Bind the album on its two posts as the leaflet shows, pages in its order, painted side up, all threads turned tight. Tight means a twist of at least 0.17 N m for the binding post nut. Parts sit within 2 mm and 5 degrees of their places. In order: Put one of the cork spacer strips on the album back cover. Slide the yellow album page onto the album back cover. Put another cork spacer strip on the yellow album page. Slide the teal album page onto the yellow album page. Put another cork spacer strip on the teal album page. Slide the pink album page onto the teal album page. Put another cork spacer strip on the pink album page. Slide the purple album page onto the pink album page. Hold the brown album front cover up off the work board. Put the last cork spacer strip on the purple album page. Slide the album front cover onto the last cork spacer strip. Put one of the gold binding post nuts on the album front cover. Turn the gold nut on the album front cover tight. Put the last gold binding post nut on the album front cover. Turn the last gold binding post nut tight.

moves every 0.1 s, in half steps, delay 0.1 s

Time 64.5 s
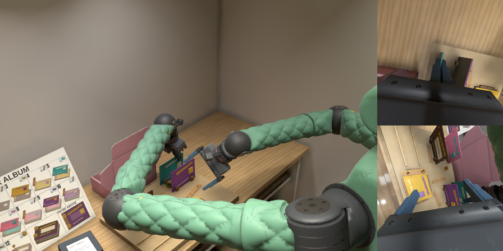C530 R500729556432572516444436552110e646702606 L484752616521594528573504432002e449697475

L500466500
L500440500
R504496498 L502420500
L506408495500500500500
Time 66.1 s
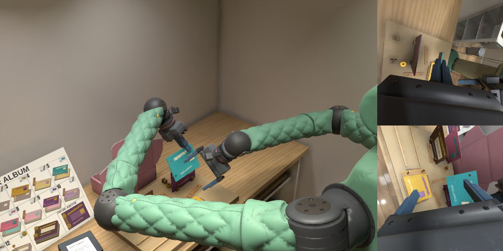C530 R500729556432572516444436552110e647702606 L496726588559580492562448442002e444694467

L526512447475500475500
L523510453478500478500
L518508464484500484500
L515504472489500487500
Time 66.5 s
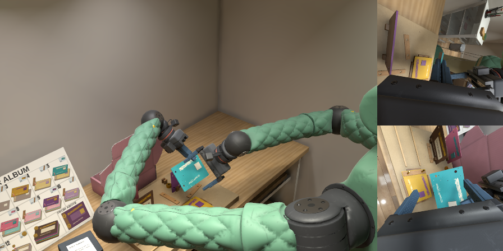C530 R500729556432572516444436552110e647702606 L500729578572566480552429453002e444700463

L510500481491500491500
hold
L504498498
hold
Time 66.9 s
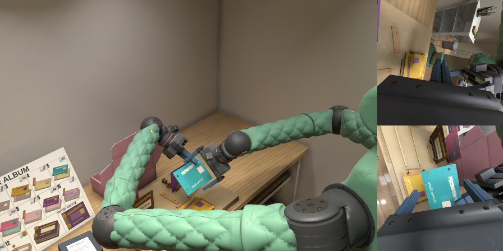C530 R500729556432572516444436552110e647702606 L502730574576561476548424456002e444701462

hold
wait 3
R496504502
R491514509
R489518511
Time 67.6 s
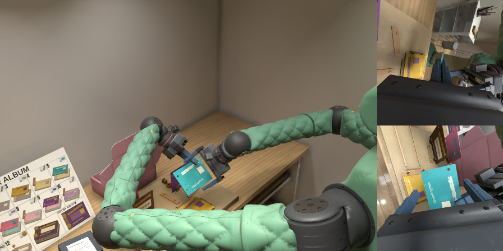C530 R499730556432572516444436552110e646702606 L502730574576561476548424456002e444701461

R489516511
R491514509
R495510507
R498506504
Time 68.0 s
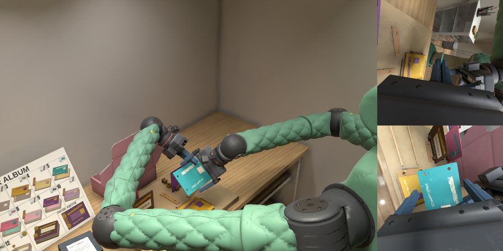C530 R496734558432572516444436552110e645705605 L502730574576561476548424456002e444701462

hold
hold
R502496500500500500460
R502496500500500500460
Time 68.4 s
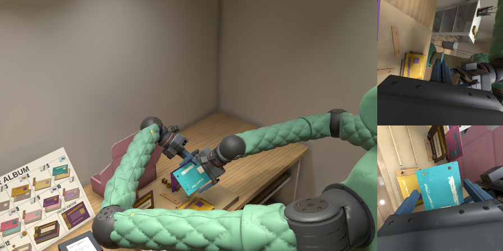C530 R496735559432572516444436552110e645705605 L502730574576561476548424456002e444701461

R504496498500500500460
R504496498500500500460
R504496498500500502490
R504496498500500502490
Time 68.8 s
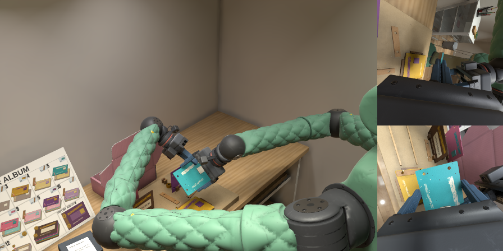C530 R496735559432572516444436552099e645705605 L502730574576561476548424456002e444701461

R504496498500500500490
hold
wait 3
L504496500500500500524
hold
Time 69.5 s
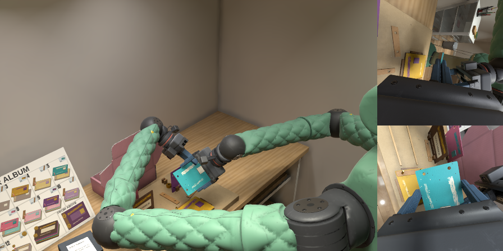C530 R496735559432572516444436553099e645705605 L502730574576561476548424456002e444701461

hold
hold
R502498500
hold
hold
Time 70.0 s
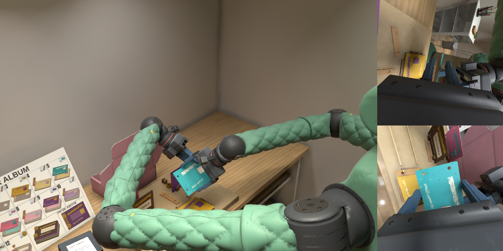C530 R496735559432572516444436552099e645705605 L502730574576561476548424456026e444701462

hold
L492490501
L480482504
R504502498498500496500 L464478504502500504500
R504510496493500493500 L450480499507500507500
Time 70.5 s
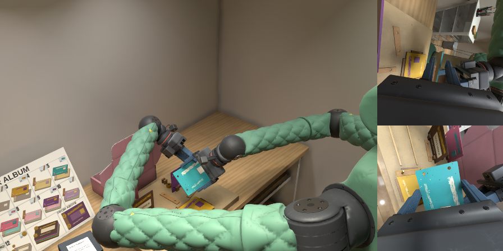C530 R496735559432572516444436552099e645705605 L499728575576561476548424456026e444700462

R503518494487500487500 L436492489513500513500
R505528491482500480500 L427508478518500518500
R507534489479500476500 L418518469520500522500
R509538487475500475500 L410524466523500526500e482484450
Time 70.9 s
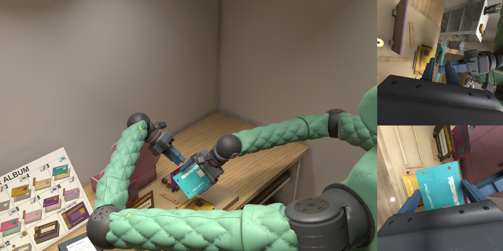C530 R496740558440579509438447558099e643705605 L486728573570569482554432450026e441697456

R507536489475500473500 L410526466523500526500e484486447
R509536491475498473500 L410522468523500526500e486488447
R509538489475498475500 L408522466525500527500
R509536489475500475500 L408522466525500527500
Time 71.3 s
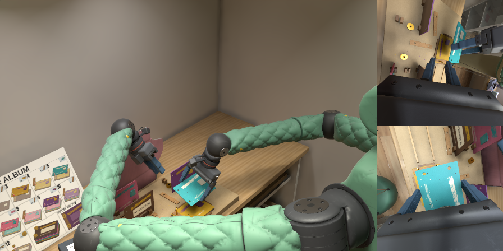C530 R497749556457590493430472565099e639706603 L465734565556583495565453440026e437693441

R507528489480500478500 L408522464523500528500
R505520491484500482500 L408520466523500526500
R505514493489500487500 L410520468523500526500
R506508495493500493500 L418520469523500524500
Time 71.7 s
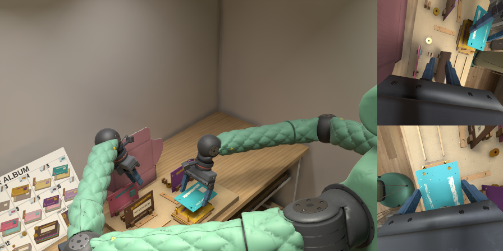C530 R498756554473594478427495568099e634709601 L444739558538592511572479434026e434691425

R504504500496500496500 L429514474520500520500
L443510478516500516500
L460506484511500513500
L475502491507500509500
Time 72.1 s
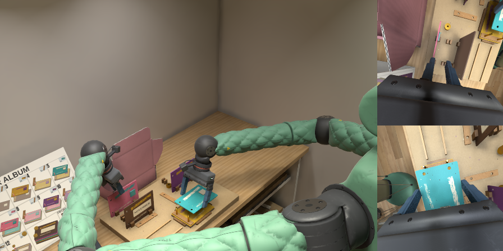C530 R498757553477594474427500568099e633710600 L427744551523594526573501432026e434690411

L487500495
hold
hold
hold
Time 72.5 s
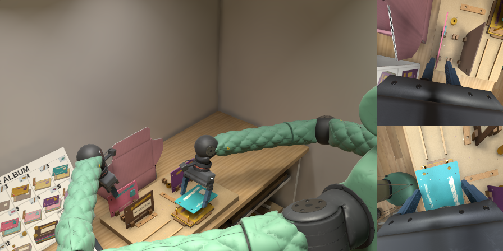C530 R498758553477594474427500568099e633710600 L424744551520594528573504432026e434689410

R497496490
R490498483502500500500
R488500483
R490498485
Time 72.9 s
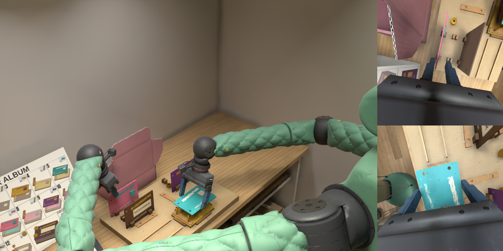C530 R496758551477594475427500568099e631710600 L424744551520594528573504432026e434689410

R495500490
R500502496
R502506500
R504510500
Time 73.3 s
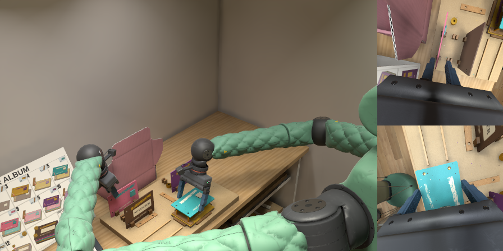C530 R495759550477594475427500568099e629710599 L424744551520594528573504432026e434689410

R504512498
R502512500
R502512500
R502508500
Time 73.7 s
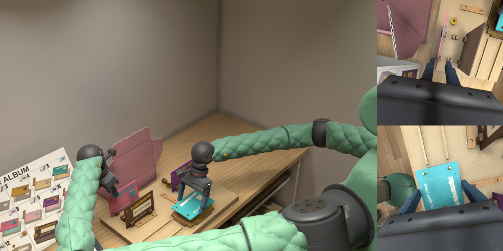C530 R495762550477594475427500568099e629712598 L424744551520594528573504432026e434689410

R502502500
hold
hold
R504512498
R504524498500498498500
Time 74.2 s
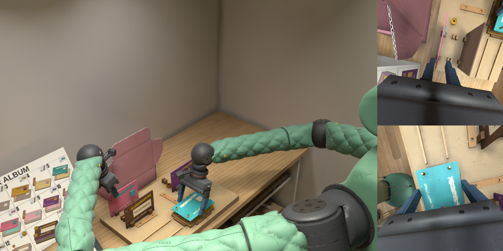C530 R495763550477594475427500568099e629713598 L424744551520594528573504432026e434689410

R502520500
R502508500500500500500
hold
R504498498
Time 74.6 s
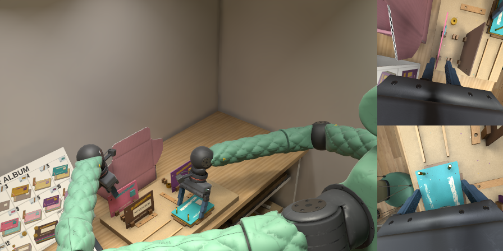C530 R495768550478594475426501568099e629714597 L424744551520594528573504432026e434689410

hold
R502498500
R502498500500500500511
hold
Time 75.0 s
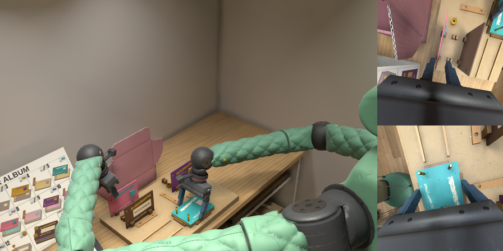C530 R495768550478594475426501568099e629715597 L424744551520594528573504432026e434689410

hold
hold
hold
hold
R502480500
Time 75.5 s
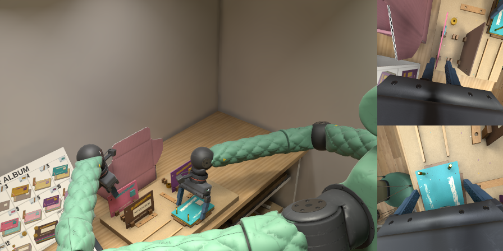C530 R495768550478594475426501568110e629715597 L424744551520594528573504432026e434689410

R502466502500504500500
R503458508500510500500
R504460514500516502500
R505468524500526502500
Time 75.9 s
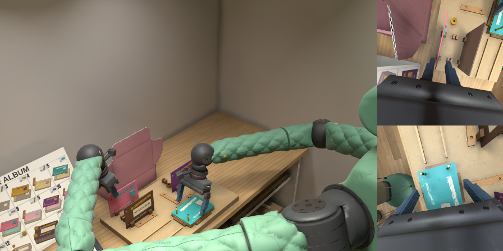C530 R495763551477594476429501570110e630712598 L424744551520594528573504432026e434689410

R505480530500534500500
R505492532500536500500
R503498532500536500500
R504502534500538500500
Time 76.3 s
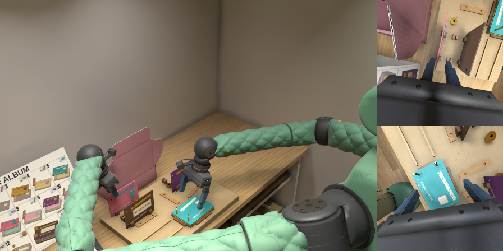C530 R496759558471594483450500587110e634711600 L424744551520594528573504432026e434689410

R504504534500538502500
R506504534500538502500
R506502534500538500500
R506502534502538500500
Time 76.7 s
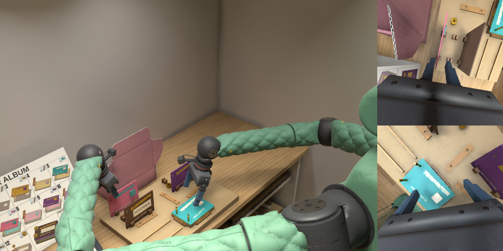C530 R496760565467594492477500597110e637712600 L424744551520594528573504432026e434689410

R506502534502538500500
R508502535500538500500
R508504535500538502500
R508504533500538502500
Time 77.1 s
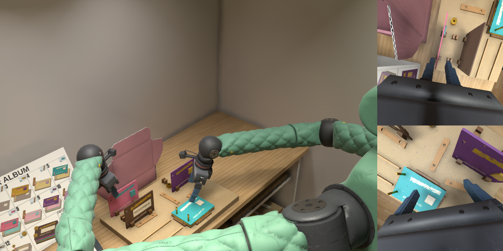C530 R496761572466594501503500600110e638713601 L424744551520594528573504432026e434689410

R508504533500538500500
R506502534502536500500
R505502532502536500500
R507500527500532500500
